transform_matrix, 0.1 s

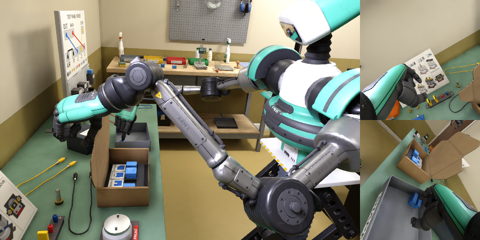R 565 -378 54, 19 3 -98, 29 95 9, 35, tips 15 12 124, 15 81 125, 6 44 74, -10 40 66, -22 39 59. L 649 157 307, 24 -21 -95, -96 6 -26, 17, tips 15 -25 124, 15 -69 125, 6 -44 74, -10 -40 66, -21 -39 60. Base. Camera 518 680 570, -16 -91 -38, -99 15 6
right matrix: -0.938 0.290 0.187 0.565 0.301 0.953 0.033 -0.378 -0.169 0.088 -0.982 0.054; gripper: 0.035; thumb: 0.015 0.012 0.124; index: 0.015 0.081 0.125; middle: 0.006 0.044 0.074; ring: -0.010 0.040 0.066; little: -0.022 0.039 0.059
left matrix: -0.116 -0.963 0.242 0.649 -0.975 0.064 -0.212 0.157 0.188 -0.261 -0.947 0.307; gripper: 0.017; thumb: 0.015 -0.025 0.124; index: 0.015 -0.069 0.125; middle: 0.006 -0.044 0.074; ring: -0.010 -0.040 0.066; little: -0.021 -0.039 0.060
base: 0.000 0.000 0.000

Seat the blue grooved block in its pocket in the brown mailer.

right matrix: -0.938 0.292 0.188 0.567 0.303 0.952 0.031 -0.378 -0.170 0.086 -0.982 0.051; index: 0.015 0.082 0.125; little: -0.021 0.040 0.059
left matrix: -0.116 -0.963 0.242 0.649 -0.975 0.064 -0.212 0.157 0.189 -0.260 -0.947 0.307; middle: 0.006 -0.044 0.075; little: -0.022 -0.039 0.059
